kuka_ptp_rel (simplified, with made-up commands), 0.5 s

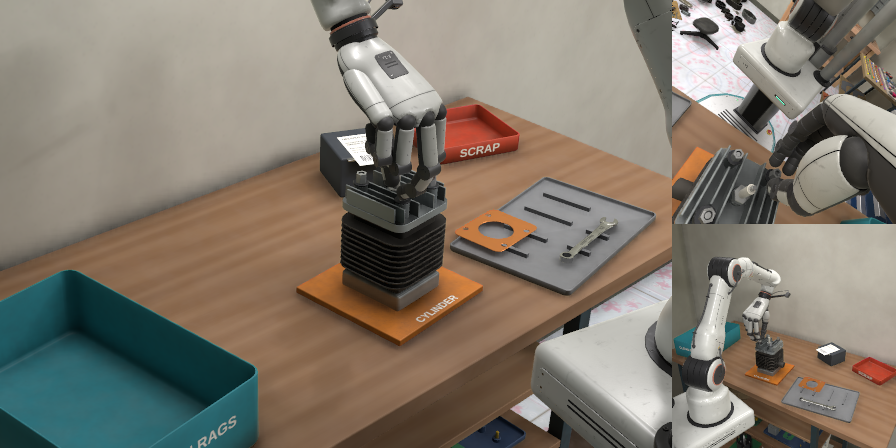R joints -26 26 87 -39 129 145, 464 203 215, 1 0 -100, -97 -24 -1, 13, tips 21 49 177, 33 84 178, 8 84 178, -14 57 94, -31 56 84. Torso joints 508. Base. Camera -661 964 904, 75 -44 -49, -49 -87 2

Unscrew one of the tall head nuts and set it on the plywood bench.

PTP_REL {A1 2.32, A2 0.06, A3 1.30, A4 6.91, A5 -3.87, A6 9.31}
GRIP(0.0)
SET_thumb({thumb_x 0.3, thumb_y 8.6, thumb_z -1.7})
SET_index({index_x 0.2, index_y -4.8, index_z -0.7})
SET_middle({middle_x 0.0, middle_y -5.2, middle_z -0.8})
